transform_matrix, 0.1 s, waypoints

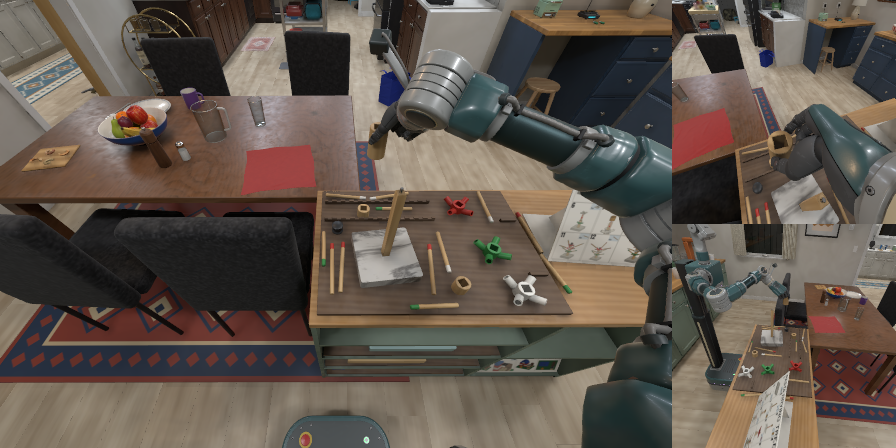R 628 -97 369, 35 44 -82, 79 -62 0, 20, tips 15 23 124, 15 71 125, 6 45 63, -10 42 56, -22 42 51. Base. Head 0 50. Camera 131 -4 666, 64 0 -77, 0 -100 0
matrix: 0.508 0.787 0.350 0.628 0.649 -0.617 0.445 -0.097 0.566 0.001 -0.824 0.369; gripper: 0.020; thumb: 0.015 0.023 0.124; index: 0.015 0.071 0.125; middle: 0.006 0.045 0.063; ring: -0.010 0.042 0.056; little: -0.022 0.042 0.051
base: 0.000 0.000 0.000
head: 0.000 0.873

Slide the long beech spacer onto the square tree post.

matrix: 0.364 0.897 0.251 0.560 0.741 -0.442 0.506 -0.134 0.565 0.002 -0.825 0.384; gripper: 0.005; thumb: 0.019 0.061 0.109; index: 0.021 0.032 0.108; ring: -0.011 0.042 0.056
head: -0.003 0.872
